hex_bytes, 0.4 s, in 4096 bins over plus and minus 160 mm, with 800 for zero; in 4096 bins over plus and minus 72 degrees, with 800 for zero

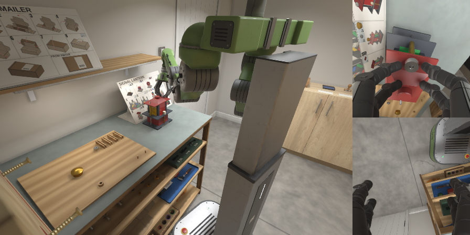R 527 546 1098, 0 100 0, -76 0 -65, 126, tips 18 -74 147, 18 74 147, -18 74 147, -18 -74 147. L -79 447 1134, -12 96 -27, 92 0 -40, 31, tips 18 24 147, 18 -23 146, -18 -24 146, -18 23 146. Base. Camera 635, 1 48 88, 100 -3 0

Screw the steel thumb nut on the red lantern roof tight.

8008008008008008000008008008008008008008008008008008008008078138087DA80079EC0A800800800800800800800800800800800800800800800
